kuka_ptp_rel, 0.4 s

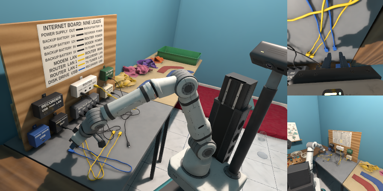R joints 25 22 96 -32 40 59, 595 -330 821, 24 -48 -84, 89 45 0, 25. Torso joints 225. Base. Camera 833 341 1457, -61 -64 -47, -76 64 10

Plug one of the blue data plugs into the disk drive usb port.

PTP_REL {A1 0.30, A2 0.79, A3 0.01, A4 -0.14, A5 -1.01, A6 -0.31}
